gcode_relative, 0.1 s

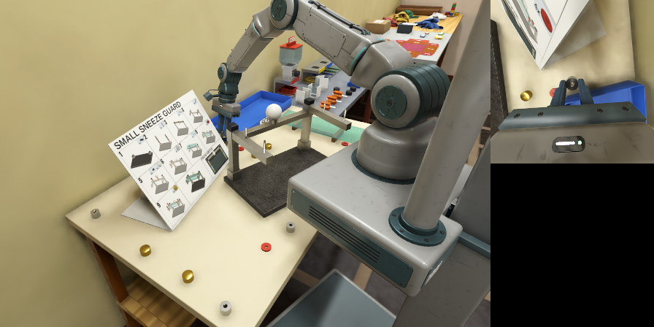R 688 33 75, -1 21 -98, 99 10 1, 23. Base. Camera -186 611 630, 65 -51 -56, -63 -78 -2

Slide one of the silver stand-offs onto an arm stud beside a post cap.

G91 G1 X-0.7 Y0.3 Z17.7 A0.0 B0.0 C0.0 S0.1
